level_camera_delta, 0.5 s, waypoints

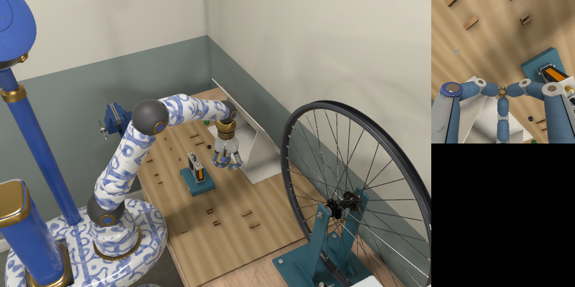R 3 990 998, 1 100 -1, -78 1 62, 15, tips 0 -16 132, 13 7 132, -13 8 132. Base. Camera 1140, -3 66 75, 100 4 0

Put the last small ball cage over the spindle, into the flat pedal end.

R397478549500499501486t500502498i497497498m503498498 B500500500
